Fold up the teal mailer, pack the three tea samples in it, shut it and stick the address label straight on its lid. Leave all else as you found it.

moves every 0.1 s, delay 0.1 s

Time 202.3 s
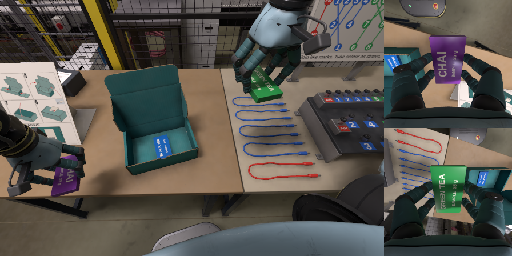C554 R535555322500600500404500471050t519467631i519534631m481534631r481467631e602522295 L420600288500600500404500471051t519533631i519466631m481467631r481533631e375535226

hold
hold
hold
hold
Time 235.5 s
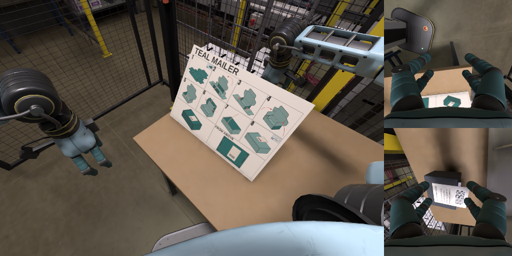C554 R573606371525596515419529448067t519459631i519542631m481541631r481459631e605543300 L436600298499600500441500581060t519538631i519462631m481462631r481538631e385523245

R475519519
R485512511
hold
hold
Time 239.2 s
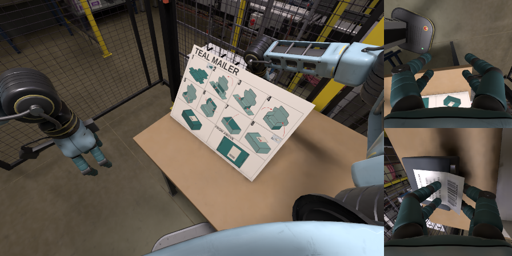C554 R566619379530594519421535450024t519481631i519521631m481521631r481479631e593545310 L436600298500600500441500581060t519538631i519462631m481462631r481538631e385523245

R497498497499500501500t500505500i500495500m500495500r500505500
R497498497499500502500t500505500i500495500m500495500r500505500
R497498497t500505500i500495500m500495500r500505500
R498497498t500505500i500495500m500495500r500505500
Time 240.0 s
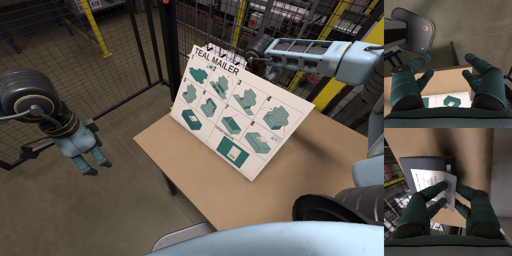C554 R564618378527595517420532450002t519492632i519510631m481510631r481490631e593545310 L436600298500600500441500581060t519538631i519462631m481462631r481538631e385523245

R496498497499500502500t500505498i500495498m500495498r500505498
R496498497499500502500t500511495i500488494m500489494r500512494
R496498497t500516492i500482491m500483490r500519489
R497497497t500515492i500483491m500483490r500519489
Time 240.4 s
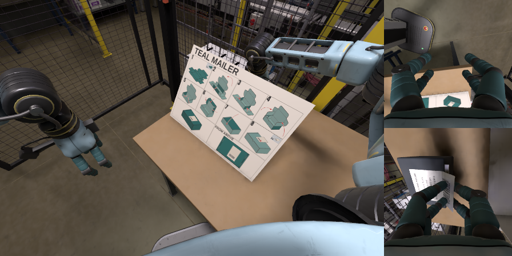C554 R563618378525596515419529449000t519493632i519507631m481507631r481492631e593545309 L436600298499600500441500581060t519538631i519462631m481462631r481538631e385523245

R500490499500500499500t500513493r500517491
R503482500501500498500m500485492
R505471502502500497500
R507464503503500496500r500517491e500485498
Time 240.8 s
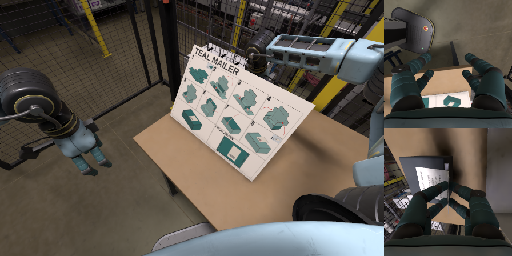C554 R563615378525595516419530449000t519495631i519506630m481505630r481494630e594544309 L436600298500600500441500581060t519538631i519462631m481462631r481538631e385523245

R506460503503500495500e499484498
R506460502503500495500
R505461502502501496500
R505462502502501496500
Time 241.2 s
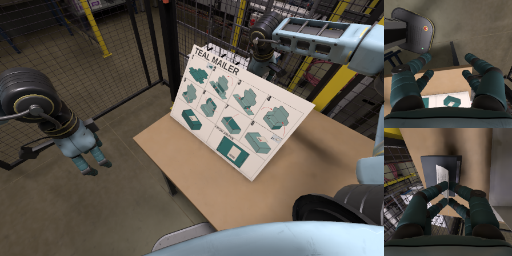C554 R565602379530594519421535450000t519495631i519506630m481505630r481494630e595539308 L436600298500600500441500581060t519538631i519462631m481462631r481538631e385523245

R504466502502500496500
R503472501502500497500
R501482499501500498500
R500491499
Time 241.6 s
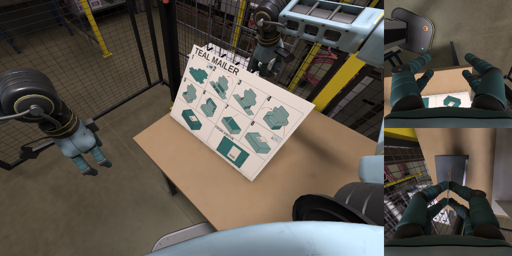C554 R567590380534592521422540451000t519495631i519506630m481505630r481494630e595536307 L436600298500600500441500581060t519538631i519462631m481462631r481538631e385523245

hold
hold
hold
B497500496
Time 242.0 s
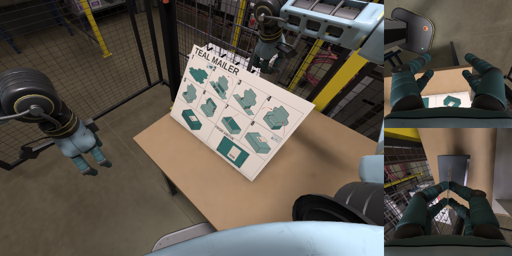C554 R567588380534591521422540451000t519495631i519506630m481505630r481494630e594535307 L436600298500600500441500581060t519538631i519462631m481462631r481538631e385523245

B488499485
B475498470
B462498455
B452498442
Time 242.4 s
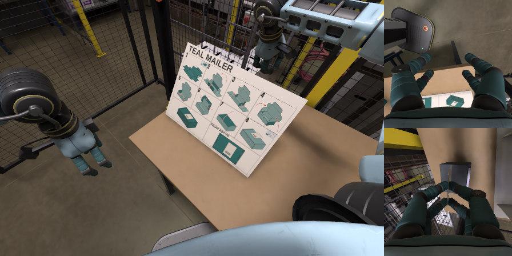C555 R567588379535591521423541451000t519495631i519506630m481505630r481494630e596535305 L436601297500600500441500581060t519538631i519462631m481462631r481538631e386523242

B446498434
B443498430
B443498431
B447498435
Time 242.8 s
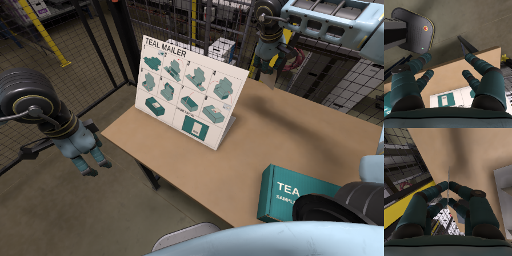C554 R567588380534592521422540452000t519495631i519506630m481505630r481494630e594535307 L435600297499600500441500581060t519538631i519462631m481462631r481538631e384523245

B454498444
B464499456
B476499470
B489499486
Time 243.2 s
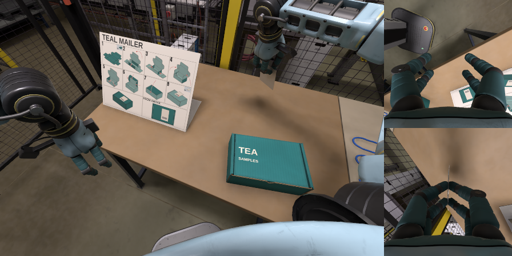C554 R566588381534592522422540452000t519495631i519506630m481505630r481494630e593535309 L435600298499600500441499581060t519538631i519462631m481462631r481538631e384523246

Ri500485492m500487493r500518490 B496495490
B495488480
B491479464
B486471450
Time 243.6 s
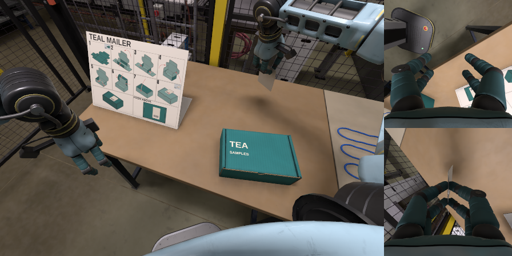C554 R567588380535591521423541451000t519495631i519506630m481505630r481494630e596535307 L436601298500600500441500581060t519538631i519462631m481462631r481538631e387523245

B482465439
B480461432
B479460429
B480461430
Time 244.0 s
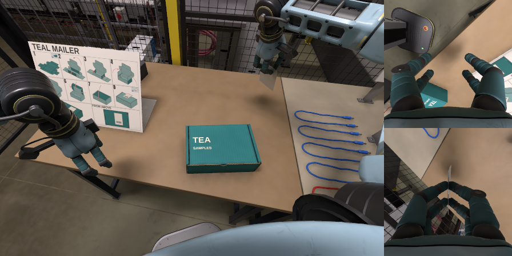C554 R567588380534591521422540452000t519495631i519506630m481506630r481494630e594535307 L436600297499600500441500581060t519538631i519462631m481462631r481538631e384523244

B482464436
B484469445
B488476457
B493485472
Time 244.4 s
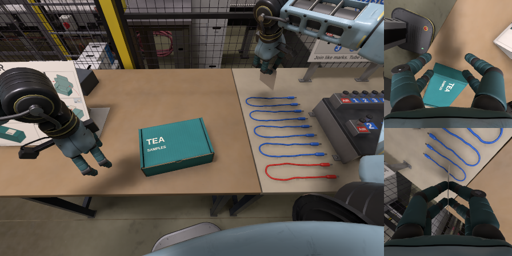C554 R566588380534592521422540451000t519495631i519506630m481506630r481494630e593535307 L435600298499600500441500581060t519538631i519462631m481462631r481538631e384523244

B497494488
hold
hold
hold
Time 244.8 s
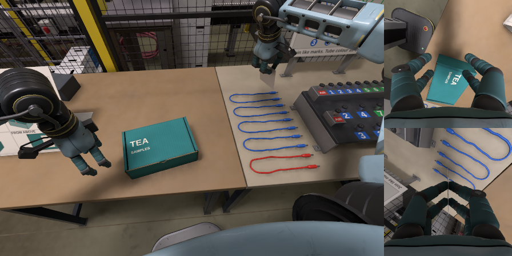C554 R566588380534591521422540451000t519495631i519506630m481506630r481494630e593535307 L435600298499600500441500581060t519538631i519462631m481462631r481538631e384523244

hold
hold
hold
hold
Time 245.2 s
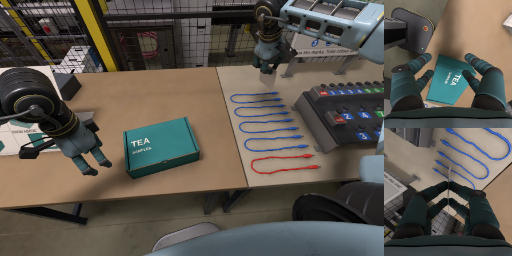C554 R567588380534591521422540451000t519495631i519506630m481506630r481494630e594535307 L436600298499600500441500581060t519538631i519462631m481462631r481538631e384523245

hold
hold
hold
R488500490502495499500 L502501516500506500500t500494500i500506500m500506500r500494500
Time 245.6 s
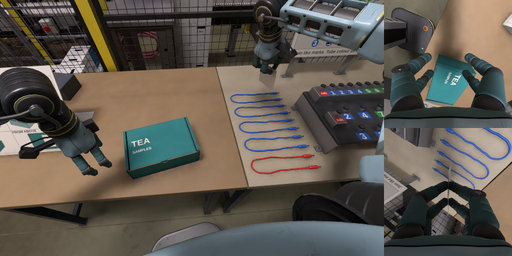C554 R567588380534591521423540451000t519495631i519506630m481506630r481494630e594535307 L436600298500600500441500581060t519538631i519462631m481462631r481538631e385523245

R475501481503489499500 L504503532500512500500t500488500i500512500m500512500r500488500
R462502472504484499500 L505504545500516500500t500488500i500512500m500512500r500488500
R456502468505481498500 L505505548501518500500t500488500i500512500m500512500r500488500
R452502465505480498500 L505505549501518500500t500488500i500513500m500512500r500488500
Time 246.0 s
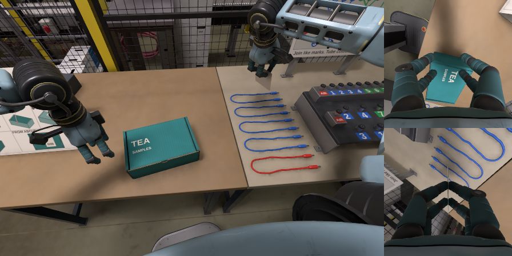C554 R560588375533590528428543445000t519495631i519506630m481506630r481494630e596535306 L436601307500600499450500586041t519528631i519471631m481471631r481529631e388524252

R451502464505479498500 L505504545501517499500t500489500i500512500m500512500r500488500
R451502464505479499500e494495503 L504502532501512499500t500492497i500513496m500513496r500487496
R451503464505479499500e491493505 Lt500496500i500505500m500504500r500496500
R451502464505479498500 L501500504502502500500t500491497i500513495m500513495r500487495
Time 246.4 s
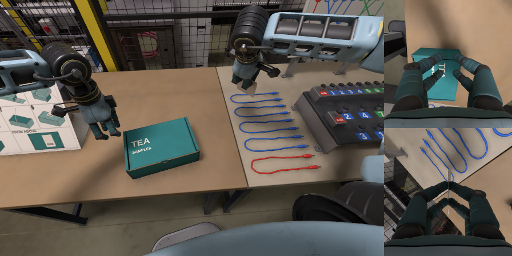C554 R543589364527587541445549432000t519495631i519506630m481506630r481494630e596535306 L438603322500600499468501595014t519515631i519485631m481485631r481516631e395527262

R452503463505479498500i500486493 Lt500483492i500525487m500524487r500476487
R451503464505479498500 Lt500498500i500505499m500505499r500495499
R451503465505479499500 Lt500507503i500491504m500492504r500508504
R451503465505479499500e472492513 Li500490504m500491504r500509504
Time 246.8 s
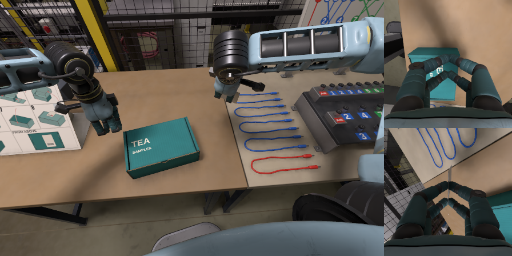C554 R526590352517583553465555425000t519495631i519506630m481506630r481494630e591532309 L438603324500600500469500595000t519507628i519496627m481494627r481506627e396527263

R452503465505479499500e469490512 Lr500506503
R452503464505479498500 Lm500497501r500503501
R452503465505479498500
R452503465505479498500
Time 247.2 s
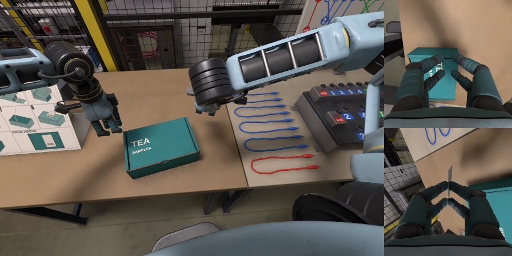C554 R509591340505579561485561422000t519495631i519506630m481506630r481494630e580529313 L438603324500600500469500595011t519514631i519486631m481486631r481514631e396527263

R452502466505479499500
R452503465505479499500e456496507
R453503466505479499500e456495504
R459502469505481499500
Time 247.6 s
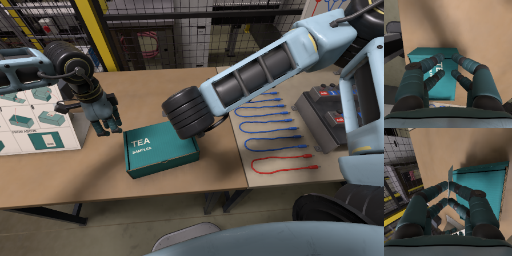C554 R492592328491575565506566425000t519495631i519506630m481506630r481494630e565528317 L438603324500600500469500595012t519514631i519486631m481486631r481514631e396527263

R467502475504484499500
R480501484
R491500492501495500500
hold
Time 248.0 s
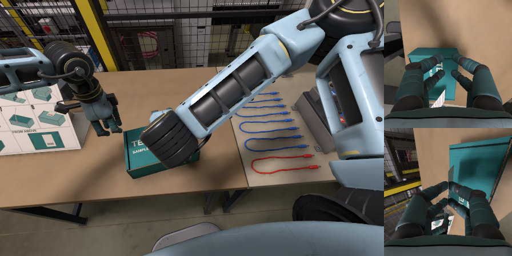C554 R480593319480572566521569431000t519495631i519506630m481506630r481494630e554527317 L438603324500600500469500595012t519514631i519486631m481486631r481514631e396527263

hold
hold
hold
hold
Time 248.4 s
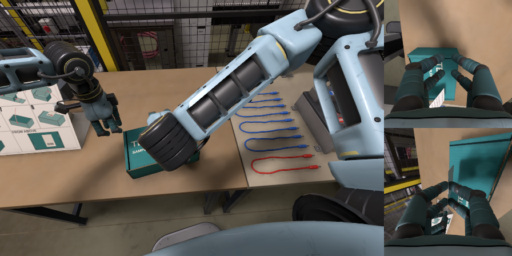C554 R479593319479572566522569432000t519495631i519506630m481506630r481494630e553527317 L438603324500600500469500595012t519514631i519486631m481486631r481514631e396527263

R501500500
L501499500
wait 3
R501508501505500501500 L510499504498500500500
R501517502509500503500t500513493m500487494r500518489 L520499509497500499500
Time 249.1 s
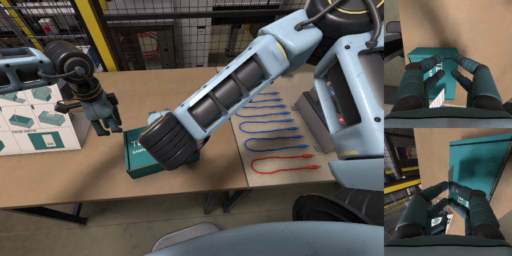C554 R479593319479572566522569432000t519495631i519506630m481506630r481494630e553527317 L438603324500600500469500595012t519514631i519486631m481486631r481514631e396527263

R501524503513500504500 L530499515495500499500
R500526502513500505500 L535500518495500498500e532504527
R501527496510500504500 L538500519494500498500
R503527490506500502500 L538500518494500498500
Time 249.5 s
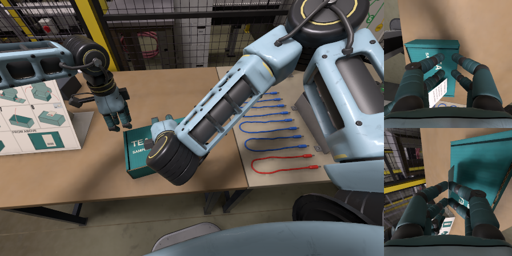C554 R479600320476562575519578441000t519495630i519506630m481506630r481495630e547531318 L447603329501600495469505595012t519514631i519486631m481486631r481514631e404528271

R505527485503500501500 L538501516494500498500
R505526484e481517499 L539503513494500498500
R505523486 L539506509494500498500
R503519489 L538509504494500497500
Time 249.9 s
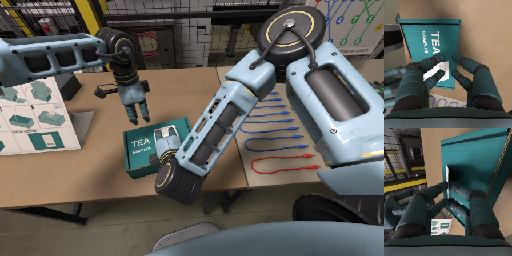C554 R480610317475557578517582445000t519495630i519506630m481506630r481495630e540538318 L460603335504599486470514594012t519514631i519486631m481486631r481514631e417532279

R502512493 L534509500495500497500
R501506497 L528510498496500498500
L519518494497500499500
L511528491497500499500
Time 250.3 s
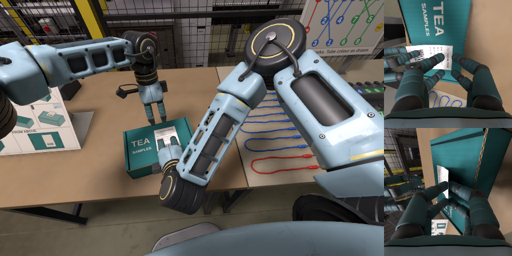C554 R481615314475557578517582446000t519495630i519506630m481506630r481495630e537541318 L472606336506598479470522593012t519514631i519486631m481486631r481514631e427537284

L504531491498500499500
L501528492498500499500
L502519491
Rt500510495i500490496m500490496r500514493 L503510490
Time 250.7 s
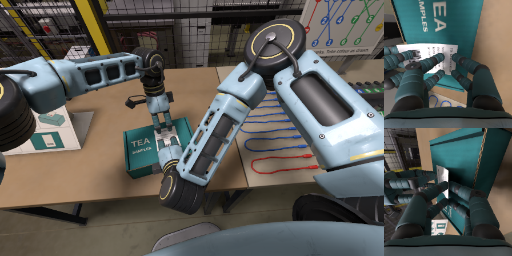C554 R481615314475557578517582445000t519495630i519506630m481506630r481495630e537541318 L475616333507597476470525592012t519514631i519486631m481486631r481514631e429543285

Rt500503499i500497499m500496499r500505498 L503507490
Rt500499500i500501500m500501500r500499500
Rt500497500i500503500m500503500r500497500 Lt500503502r500503502
Rt500495500i500505500m500505500r500495500 Lr500504502
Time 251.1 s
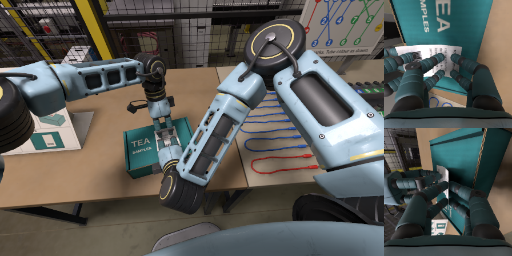C554 R481615314475557578517582445000t519494631i519507630m481507631r481494630e537541318 L476618332507597476470525592010t519512630i519486631m481486631r481512630e428543286

Rt500490500i500510500m500509500r500491500
Rt500492500i500511500m500507500r500493500 Lt500504502r500505502
Ri500511500 Lt500505503r500505503
R500499499 Lr500506503
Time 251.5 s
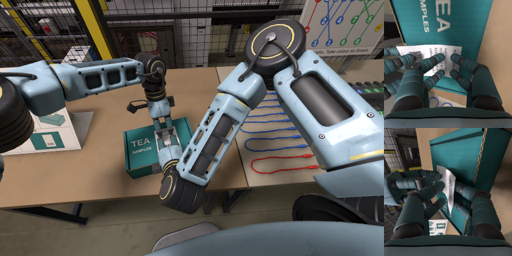C554 R481615314475557578517582445013t519486631i519515630m481514631r481486630e537541318 L476618332507597476470525592010t519512630i519486631m481486631r481512630e428543285

R500498497501504497500i500505500
R500498496501507495500i500502500 L500506497t500506503r500507503
R500498494502510493500i500501501r500499501e478501493 L499506498
R500498493502511493500i500500501e475497491 L499506500t500507503r500508503
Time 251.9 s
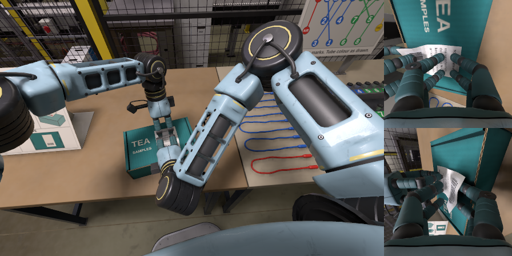C554 R481615314479557579517582445021t519484631i519522631m481516631r481485630e535542318 L476617332507597476470525592009t519511631i519486631m481486631r481511630e428543285

R500497491502511492500i500499500e473497489 Lt500508503r500509503
R501496489502511493500i500499500e474497488 L499506501t500509503r500510503
R503496487502508495500i500498499e478495489 Lt500511503r500511503
R504496485e484494491 Lt500512503r500512503
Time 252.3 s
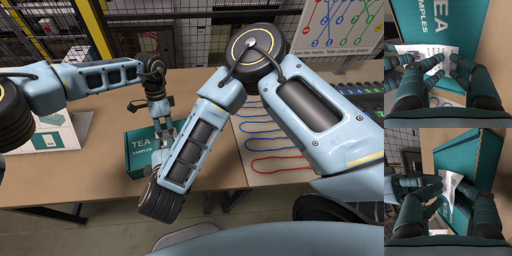C554 R481614312494556583518582445020t519484631i519520632m481516631r481484631e526541314 L476617332507597476471525592008t519510631i519486631m481486631r481511630e428543286

R506495482i500499499e489496493 Lt500512503
R507495482i500499499 Lt500512503r500512504
R504496488 Lt500512503r500512503
Ri500499500 Lt500512503r500512503
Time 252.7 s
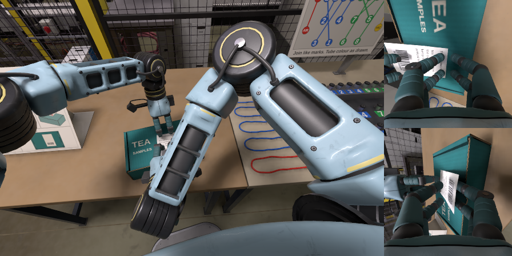C554 R483612307498555583517582446018t519484631i519518631m481516631r481484631e521539312 L475617333507597476470525592010t518512631i519486631m481486631r481513630e428543286

hold
Lr500512504
hold
Lt500512503
hold
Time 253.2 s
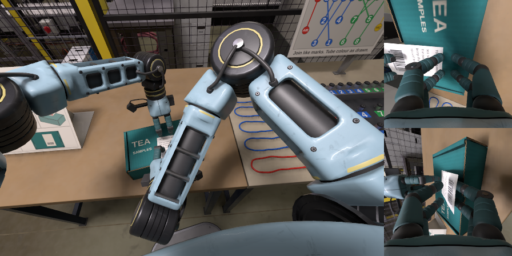C554 R483612306498555583517582446017t519484631i519518631m481516631r481484631e521539312 L475617333508597476470525592011t518513631i519486631m481486631r481513631e428543286

R500501501 Lt501513503
Lr500513504
hold
Lt500513504
R500500501
Ri500500501
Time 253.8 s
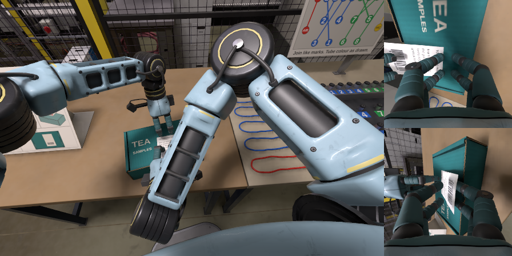C554 R483612306498555583517582446017t519484631i519518631m481516631r481484631e521540312 L475617333508597476470525592012t519514631i519486631m481486631r481513631e428543287

hold
L499504501
L499497501
R500500502 L499491500498501499500r500513503
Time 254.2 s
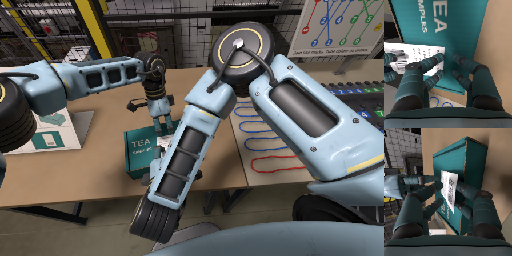C554 R483612306498555583517582446017t519484631i519518632m481516631r481484631e521540312 L475617333507597476470525592013t519515632i519486631m481486631r481515632e428543287

R499500504 L501486498497502499500
R499500507i500500499 L502486495495502498500t500504501r500505501
R498499509 L502488494495501498500t500493498r500493498
R497499512 L502493495496500499500t500489497r500489497
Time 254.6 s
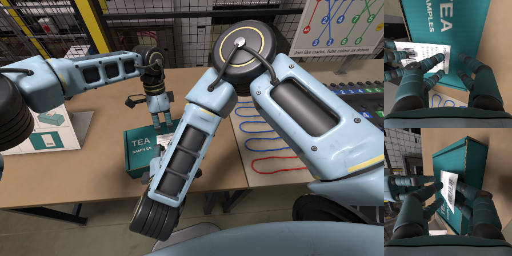C554 R483612307498555583517582446017t519484631i519518631m481516631r481484631e522539311 L476612331509596472472529592023t519525634i519486631m481486631r481526634e429542285

R496500515 Lt500490497
R496500515 Lr500494498
R496500514 L500500499499500500500
R498499510
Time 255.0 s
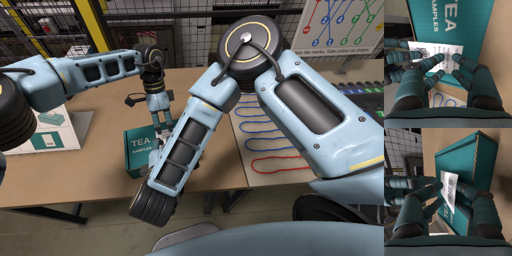C554 R481612312499555583517582446017t519484631i519518631m481516631r481484631e524538312 L476611330509595469473532591013t519515631i519486631m481486631r481515631e429542285

R499500505500500500500 L500499498
hold
R500500499
hold
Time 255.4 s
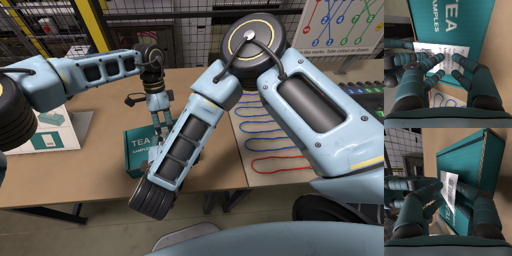C554 R481612315499555583517582446017t519484631i519518631m481516631r481484631e525537312 L476611330509594469473533590012t519514631i519486631m481486631r481515631e429542285

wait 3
R501499498
R501499497
hold
hold
R500500499
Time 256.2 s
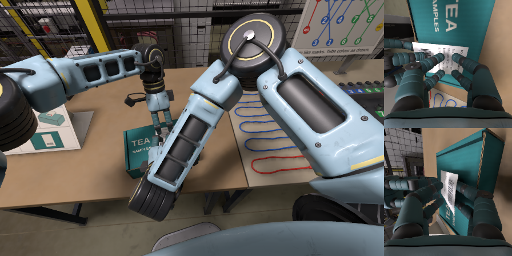C554 R481612314499555583517582446017t519484631i519518631m481516631r481484631e525537312 L476611330509594469473533590012t519514631i519486631m481486631r481515631e429542285

Ri500500501
hold
R500500500500498500500
R500500501500496500500
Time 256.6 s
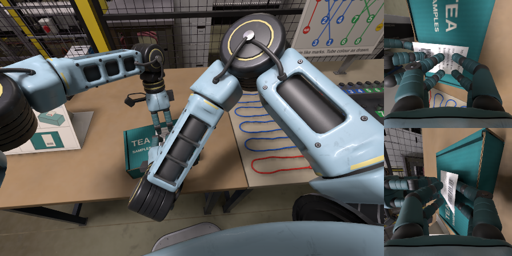C554 R481612314499555583517582446017t519484631i519518631m481516631r481484631e525537312 L476611330509594469473533590012t519514631i519486631m481486631r481515631e429542285

R501499501500495500500
R501499501500495500500
R501500501500495500500i500500499
R500500501500496500500
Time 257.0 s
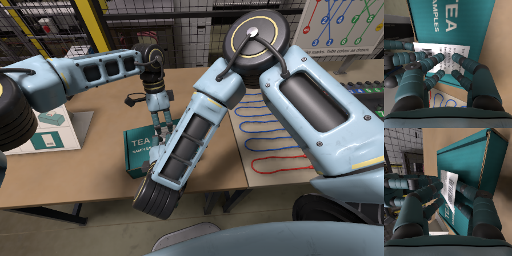C554 R481612315494556583520582446017t519484631i519518632m481516631r481484631e526536313 L476611330509594469473533590012t519514631i519486631m481486631r481515631e429542285

hold
hold
hold
R501499499500499500500 L499501502500500499500
